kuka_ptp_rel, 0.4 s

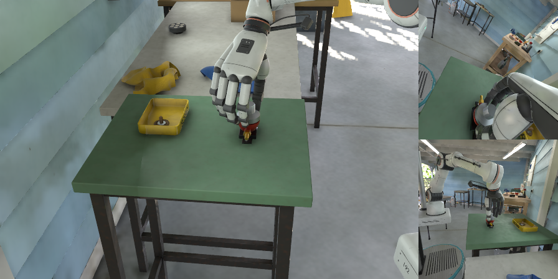R joints 64 38 69 -4 112 -157, 413 -467 921, 0 1 -100, 61 79 1, 54, tips 22 27 176, 30 103 178, 6 101 178, -18 99 173, -39 101 155. Torso joints 416. Camera 602 472 1458, -8 -84 -54, -99 12 -4

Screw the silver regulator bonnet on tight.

PTP_REL {A1 1.57, A2 -6.24, A3 9.75, A4 10.87, A5 -15.02, A6 16.44}
GRIP(36.2)
SET_thumb({thumb_x 0.8, thumb_y 16.9, thumb_z -1.9})
SET_index({index_x -0.5, index_y -9.3, index_z -1.0})
SET_middle({middle_x -0.1, middle_y -1.0, middle_z -0.9})
SET_ring({ring_x 0.0, ring_y 1.2, ring_z 0.0})
SET_little({little_x 0.0, little_y 1.2, little_z 0.0})
